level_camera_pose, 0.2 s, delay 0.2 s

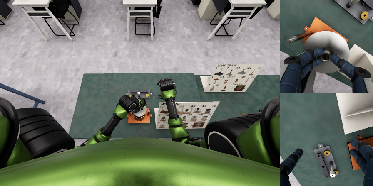R 173 787 370, 0 100 0, -20 0 -98, 102, tips 0 -60 145, 12 59 147, -12 59 147. L -5 775 220, -1 100 0, 88 0 48, 15, tips 0 17 145, 12 -15 146, -12 -16 146. Base. Head 0 66. Camera 968, 0 91 41, 100 0 0
R543697343500600500480500402102t500500500i500500500m500500500 L499694305499600500588500548015t500500500i500500500m500500500 B500500500 E500500

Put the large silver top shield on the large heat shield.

R543697343500600500480500402103i500499500 L499696303500600500589500546001t500493498i500506498m500505498
